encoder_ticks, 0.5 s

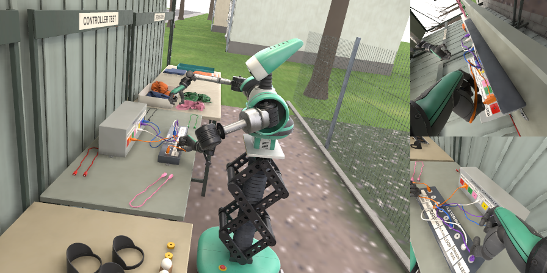R joints 64 79 -59 82 116 -67 -29, 489 -413 1034, -15 25 -96, 87 49 -1, 16, tips 17 25 107, 17 68 108, 6 44 75, -10 41 66, -21 39 60. L joints 75 26 -124 113 -38 -65 41, 442 -42 902, 96 6 -28, -9 99 -7, 0, tips 18 -38 105, 18 -61 107, 7 -44 72, -10 -41 64, -21 -40 58. Torso joints 315. Base. Camera 324 1639 1646, -2 -93 -36, -99 -3 13
2781,2946,1376,2976,3373,1286,1718,16,17,25,107,17,68,108,6,44,75,-10,41,66,-21,39,60,2903,2349,639,3335,1621,1303,2510,0,18,-38,105,18,-61,107,7,-44,72,-10,-41,64,-21,-40,58,315,0,0,2048

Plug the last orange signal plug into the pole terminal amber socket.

2781,2945,1376,2977,3373,1287,1718,16,16,25,106,17,68,108,6,44,75,-10,41,66,-21,40,59,2894,2286,660,3297,1658,1287,2493,17,17,-24,107,17,-66,108,6,-44,74,-10,-40,66,-21,-40,60,316,0,0,2048
